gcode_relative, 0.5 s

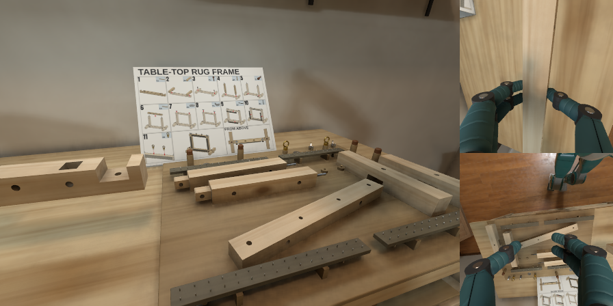R 330 -286 332, 0 -1 -100, 0 100 -1, 48, tips 0 -33 146, 12 32 146, -12 32 146. L 477 280 134, 32 0 -95, -95 -1 -31, 30, tips 0 23 144, 12 -24 146, -12 -24 146. Base. Head -13 22. Camera 198 -21 257, 90 -20 -38, -22 -98 0

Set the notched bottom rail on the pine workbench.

T1 G91 G1 X0.0 Y0.0 Z0.0 A0.0 B0.0 C0.0 S48.5
T2 G91 G1 X0.0 Y0.0 Z0.0 A0.0 B0.0 C0.0 S15.0
M100 (base) 1.8 -13.1 4.2
